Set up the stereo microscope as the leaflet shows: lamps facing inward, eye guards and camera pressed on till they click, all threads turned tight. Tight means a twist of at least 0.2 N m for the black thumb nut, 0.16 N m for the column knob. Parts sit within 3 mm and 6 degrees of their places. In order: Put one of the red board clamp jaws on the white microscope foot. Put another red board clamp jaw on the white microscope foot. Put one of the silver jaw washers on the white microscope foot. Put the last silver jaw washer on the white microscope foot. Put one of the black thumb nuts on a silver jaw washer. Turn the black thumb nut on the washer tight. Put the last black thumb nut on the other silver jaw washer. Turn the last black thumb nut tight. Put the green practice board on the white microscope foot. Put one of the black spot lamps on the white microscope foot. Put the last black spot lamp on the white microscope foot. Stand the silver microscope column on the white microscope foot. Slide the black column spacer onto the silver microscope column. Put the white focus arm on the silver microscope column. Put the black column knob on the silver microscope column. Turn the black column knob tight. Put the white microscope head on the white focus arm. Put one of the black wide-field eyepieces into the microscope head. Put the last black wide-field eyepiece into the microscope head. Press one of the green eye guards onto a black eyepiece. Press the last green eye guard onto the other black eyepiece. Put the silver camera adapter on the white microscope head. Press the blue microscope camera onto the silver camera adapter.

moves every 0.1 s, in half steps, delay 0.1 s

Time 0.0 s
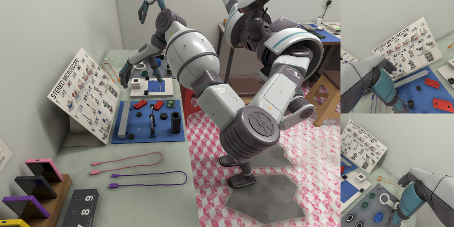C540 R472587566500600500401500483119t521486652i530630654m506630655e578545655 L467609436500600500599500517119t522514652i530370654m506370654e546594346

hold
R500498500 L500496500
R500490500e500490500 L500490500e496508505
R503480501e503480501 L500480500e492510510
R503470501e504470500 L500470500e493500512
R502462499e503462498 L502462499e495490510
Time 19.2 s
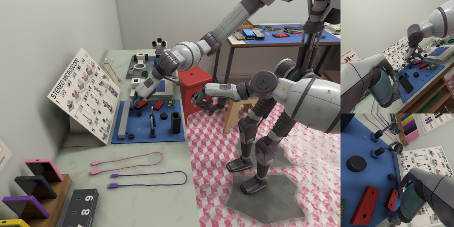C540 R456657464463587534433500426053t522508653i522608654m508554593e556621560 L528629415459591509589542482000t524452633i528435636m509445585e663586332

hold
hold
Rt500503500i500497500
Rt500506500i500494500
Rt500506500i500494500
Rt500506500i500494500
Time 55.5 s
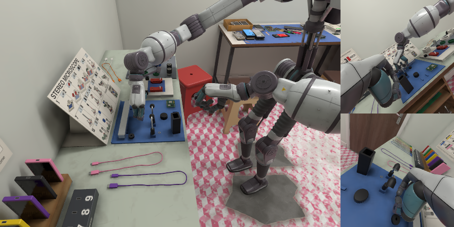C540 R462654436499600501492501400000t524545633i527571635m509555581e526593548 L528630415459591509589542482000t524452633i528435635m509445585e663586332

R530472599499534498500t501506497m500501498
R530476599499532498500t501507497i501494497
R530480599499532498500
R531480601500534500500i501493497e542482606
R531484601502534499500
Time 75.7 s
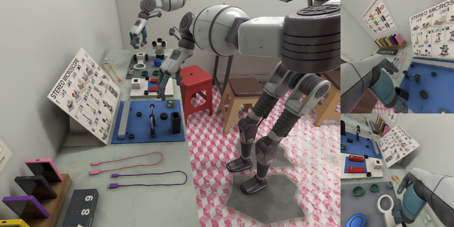C540 R446629569500600500435500424006t524539633i526577635m509554592e563556634 L496616431500600499560501580101t522500654i534381656m509377655e570537358

L477504475500518500500t500491500i500505499m500511500
L479508478500518500500t500491500i500507500m500511500
L479510478500518500500t500490500i500510500m500510500e514490484
L480512477500518500500t500489500i500510500m500511500
L478510476500518500500t500490500i500510500m500511500
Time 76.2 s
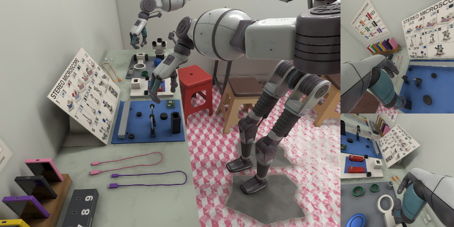C540 R446629569500600500435500424006t524539633i526577635m509554592e563556634 L490618425501600499572500569071t521485653i534393654m509394655e574535354

L479512478500518500500t500491500i500511500m500511500
L480514477500516500500t500492500i500511500m500511500
L480514477500516500500t500492500i500511500m500511500
L480514477500518500500t500492500i500511500m500505500
L480516480500518500500t500498500i500505500m500505500
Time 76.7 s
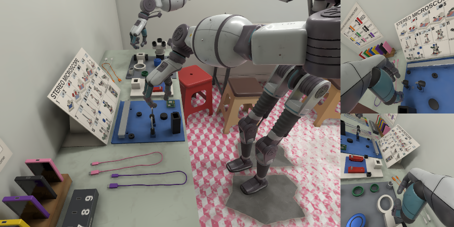C540 R446629569500600500435500424006t524539633i526577635m509554592e563556634 L484621419501600498582500557040t521472653i534410655m509412655e577535350

L482518479500518500500t500497500i500505500m500504500e512498490
L482518479501518502500t500499500i500501500m500502500e511498491
L481516481499518503500t500494499i500503500m500503499
L484522482500516500500t500499500i500501500m500501500
L484520482500516500500t500497499i500502499m500502499
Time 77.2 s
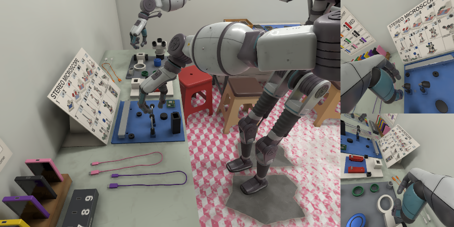C540 R446629569500600500435500424006t524539633i526577635m509554592e563556634 L479626414501600497591500542029t521466653i534416655m509417654e580535348

L488520484500516500500t500501500i500501500m500500501
L491520489501514502500i500500501
L494516494501510502500i500499501
L497512495500506500500
L499508498500504500500m500500499
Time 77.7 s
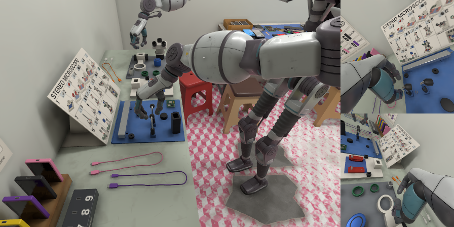C540 R446629569500600500435500424006t524539633i526577635m509554592e563556634 L476631411501600497595500531029t521466653i534417655m509417655e582537346

L500506500
hold
hold
hold
L500522500
L500546500e494520509
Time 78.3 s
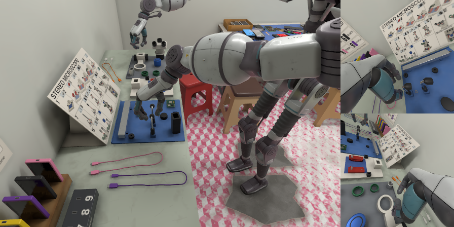C540 R446629569500600500435500424006t524539633i526577635m509554592e563556634 L476632411501600497595500530029t521467653i534417655m509417654e582538346

L501566502e491530513
L498566501e493534512
L500564500e495536510
L500554500
L500542500498502501500
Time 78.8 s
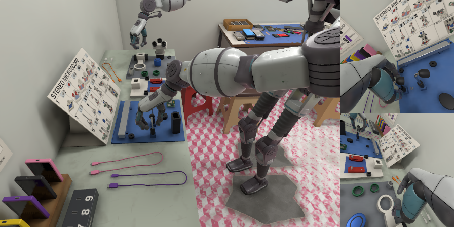C540 R446629569500600501435500424006t524539633i526577635m509554592e563556634 L476649411501600497595499530029t521467653i534417655m509417654e580547349

L500536500
L502524499
L500508500
hold
hold
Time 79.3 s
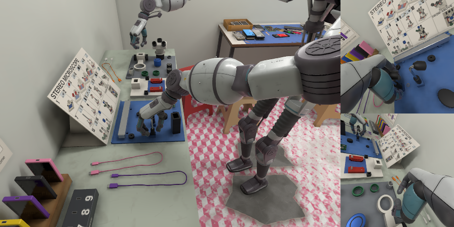C540 R446629569500600500435500424006t524539633i526577635m509554592e563556634 L476655411501600497596500529029t521467653i534417655m509417654e580551351

Lt500499500i500503499m500501500
Lt500496500i500507499m500504500
Li500506500
Lt500497500i500504500m500504500
Lt500497500i500504500m500504500
Lt500497500i500505500m500504500
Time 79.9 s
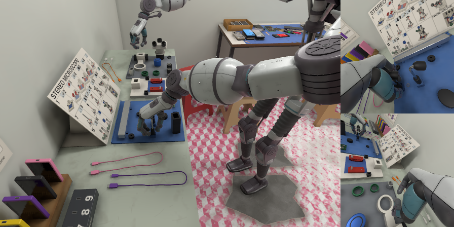C540 R446629569500600500435500424006t524539633i526577635m509554592e563556634 L476655411501600497596500529020t522463653i534423655m509421654e580551351

Lt500497500m500504500
Lt500497500i500505500m500504500
Lt500497500i500505500m500505500
Lt500501500i500505500m500505500
Li500500499m500502500
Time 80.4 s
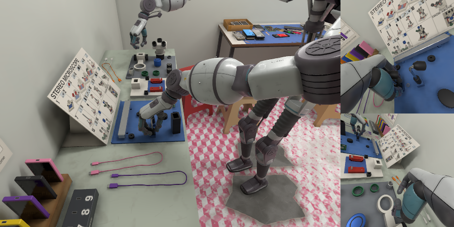C540 R446629569500600500435500424006t524539633i526577635m509554592e563556634 L476655411501600497596500529011t522460653i534429655m509427654e580551351

Lt501490497i499505498m499503498
Lt502478493i498509496m499507496
Lt502478493
Lt502482495
Lm500508496
